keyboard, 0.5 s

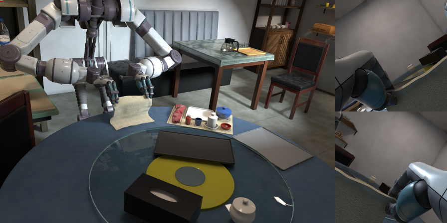R -230 655 1442, 41 70 -58, 41 -71 -57, 0, tips 22 50 152, 30 70 154, 6 68 153. L -56 651 1553, 37 70 -61, -37 71 60, 0, tips 20 -46 154, 27 -64 155, 6 -61 155. Base. Camera 794, 4 43 90, 100 -9 0

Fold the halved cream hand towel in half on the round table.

R> a5 f9 w8 L> a5 f11 w8
